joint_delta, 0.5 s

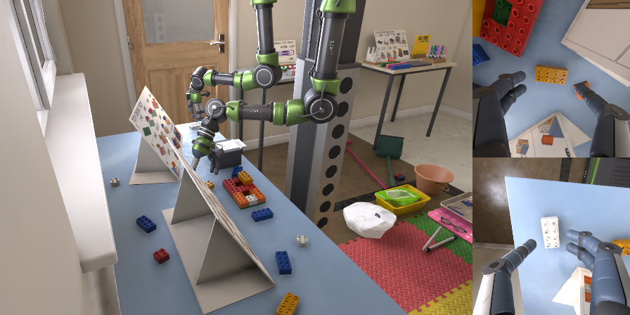R joints 51 -15 104 -22 -54 -143, 269 -506 63, 0 0 -100, -17 98 0, 46, tips 0 -32 146, 12 30 146, -12 31 146. L joints -33 -7 96 -36 -69 -115, 426 67 64, 0 0 -100, 91 42 0, 78, tips 0 48 146, 12 -47 147, -12 -47 147. Torso joints 705. Base. Camera 740 1000 660, -38 -80 -47, -91 42 1

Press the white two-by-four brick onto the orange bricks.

R499500499498501501500i500500500m500500500 L504507430492567515483t500493500i500507500m500506500 B500500500
